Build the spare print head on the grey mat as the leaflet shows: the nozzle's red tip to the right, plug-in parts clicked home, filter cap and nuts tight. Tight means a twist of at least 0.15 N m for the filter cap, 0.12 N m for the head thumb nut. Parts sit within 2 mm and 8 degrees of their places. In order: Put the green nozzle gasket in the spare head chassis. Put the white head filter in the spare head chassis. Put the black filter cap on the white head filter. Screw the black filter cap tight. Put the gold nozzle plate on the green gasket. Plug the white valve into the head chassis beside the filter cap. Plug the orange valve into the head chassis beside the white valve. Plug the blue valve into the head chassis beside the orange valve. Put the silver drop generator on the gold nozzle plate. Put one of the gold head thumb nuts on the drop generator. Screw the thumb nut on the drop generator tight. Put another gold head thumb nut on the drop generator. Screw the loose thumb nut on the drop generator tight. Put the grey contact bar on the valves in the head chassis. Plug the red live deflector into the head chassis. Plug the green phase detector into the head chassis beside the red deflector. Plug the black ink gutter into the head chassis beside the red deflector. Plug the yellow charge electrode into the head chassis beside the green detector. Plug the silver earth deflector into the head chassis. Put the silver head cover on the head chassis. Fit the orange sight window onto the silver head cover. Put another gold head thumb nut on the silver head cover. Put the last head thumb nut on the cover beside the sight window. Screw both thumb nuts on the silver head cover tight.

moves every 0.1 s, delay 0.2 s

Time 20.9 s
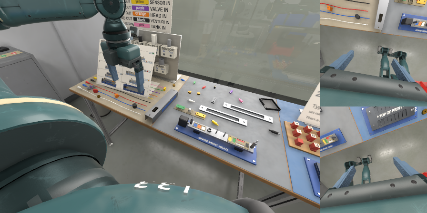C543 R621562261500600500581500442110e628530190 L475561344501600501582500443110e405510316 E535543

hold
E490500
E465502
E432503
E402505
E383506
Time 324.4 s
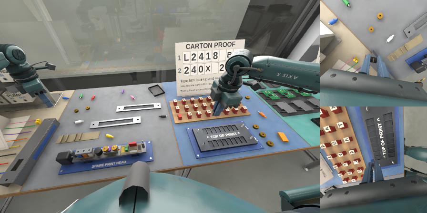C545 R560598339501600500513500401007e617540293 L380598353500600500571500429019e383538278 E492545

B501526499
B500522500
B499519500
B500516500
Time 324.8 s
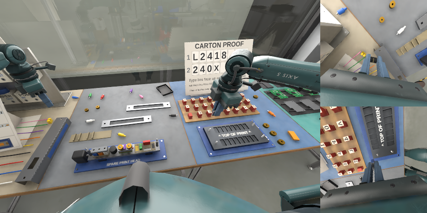C545 R560598339501600500513500401007e618540293 L380598353500600500571500429019e384538278 E492545

B500512500
B500508500
hold
hold
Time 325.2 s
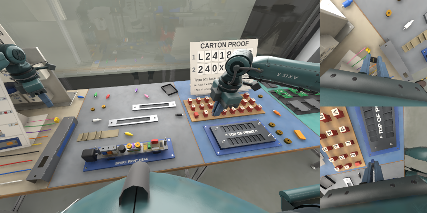C545 R560598339501600500513500401007e619540294 L380598353500600500571500429019e385538278 E492545

hold
hold
hold
L515500495500502500500
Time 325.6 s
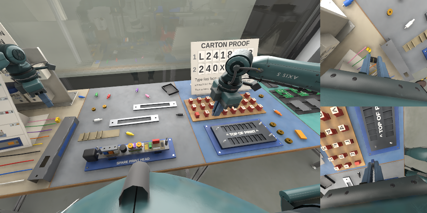C545 R560598339501600500513500401007e619540294 L380598353500600500571500429019e384538278 E492545

L531500491500505500500
L545499487500507500500
L555499483500508500500
L559500482499508499500e499496498
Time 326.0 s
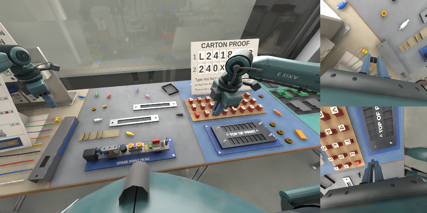C545 R560598339501600500513500401007e619540294 L390598350499600500567500426019e382538275 E492545

L560500482499508499500e503494503
L562499482500509500500
L561499482500509500500
L561499482499509499500
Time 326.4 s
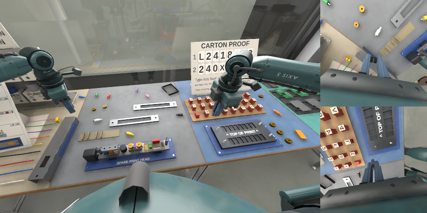C545 R560597339501600500513500401007e619540294 L416597342499600500557501418019e383535276 E492545

L561500482499509499500
L561500482500509499500e521496522
L561500482500509499500e524495523
L561499482500509500500e529497525
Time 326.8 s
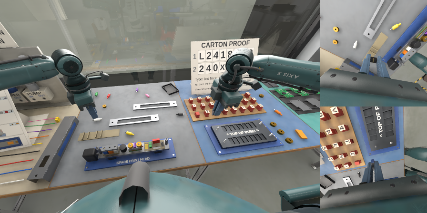C545 R560597339501600500513500401007e619540294 L444597334500600500545500411019e391535285 E492545

L560499482500509500500e534500526
L561499482500509499500e538497525
L560500483500509499500
L559499483500508500500
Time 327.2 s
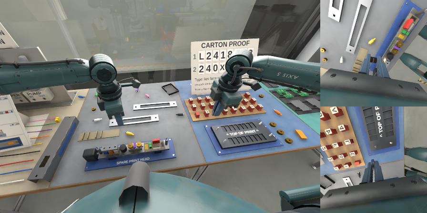C545 R560598339501600500513500401007e619540294 L471597326500600500532500405019e406534296 E492545

L557500483500508500500
L548504485500508499500
L537509489500506499500
L524517494500504499500
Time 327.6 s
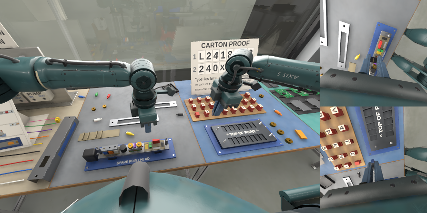C545 R560598339501600500513500401007e619540294 L499598318500600500518500402019e426535304 E492545

L512523497
L505522499e505507501
L501517500e504506501
L500510500
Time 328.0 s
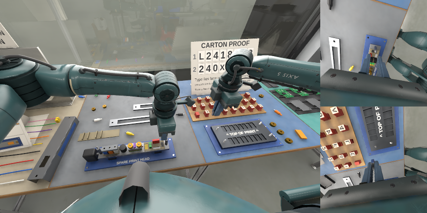C545 R560597339501600500513500401007e619540294 L506606316500600500515500401019e433539306 E492545

L499505500
hold
L500501500
hold
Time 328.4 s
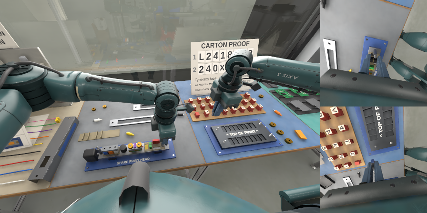C545 R560598339501600500513500401007e619540294 L506610316500600500515500401019e433541306 E492545

hold
hold
L499504499500499501500
L499508497
L500510498
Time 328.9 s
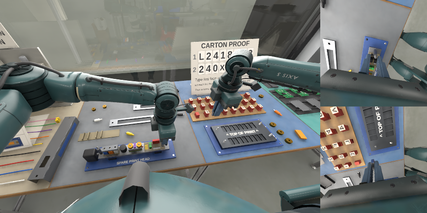C545 R560598339501600500513500401007e619540294 L506610316500600500515500401019e433542306 E492545

L500510499
L500507500
hold
L500501500
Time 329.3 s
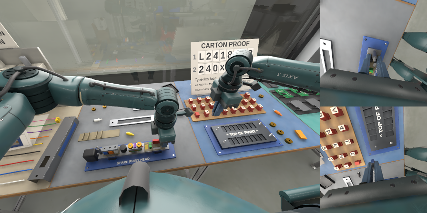C545 R560598339501600500513500401007e619540294 L506614315499600500516500401019e433544306 E492545

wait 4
L500501500
L500503501500501499500
L500503501
L499503500
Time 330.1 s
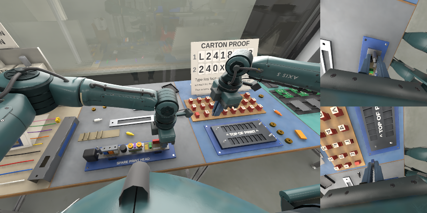C545 R560598339501600500513500401007e619540294 L506615315500600500515500401019e433544306 E492545

L500504500
L500506500
L500507500
L500510500
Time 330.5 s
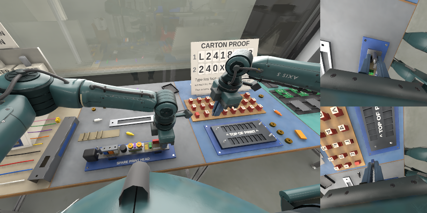C545 R560598339501600500513500401007e619540294 L506616315500600500515500401019e433545306 E492545

L499512500
L499514500
L499515500
L499514500
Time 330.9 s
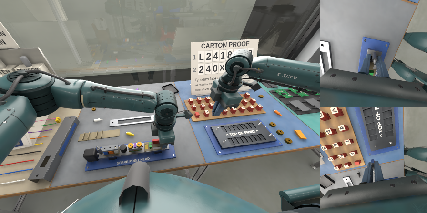C545 R560598339501600500513500401007e619540294 L506617316500600500515500401019e433546307 E492545

L499509500
L499505500
L499501500
L499498500
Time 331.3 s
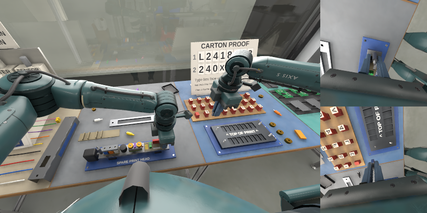C545 R560598339501600500513500401007e619540294 L506617315500600500515500401019e433545306 E492545

hold
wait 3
L500500500500500500500
hold
hold
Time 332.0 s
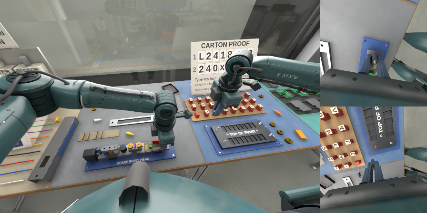C545 R560598339501600500513500401007e619540294 L506617315501600500515500401019e433546306 E492545

hold
L500500500500500500510
L500500500500500500508
hold
hold
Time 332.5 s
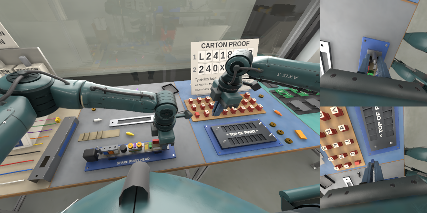C545 R560598339501600500513500401007e619540294 L506617315501600500515500401027e433546306 E492545

L500494500
L500478500
L497465501500494501500
L491461503500479501500
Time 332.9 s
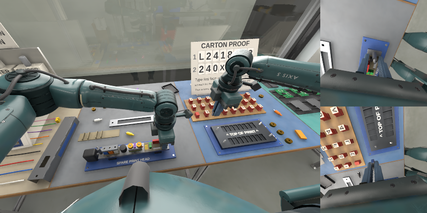C545 R560598339501600500513500401007e619540294 L506612315501600500515500401027e433543306 E492545

L478468506500466501500
L458486512500460502500e466487491
L442501516500457502503e453494485
L436506518500455502500e451499481
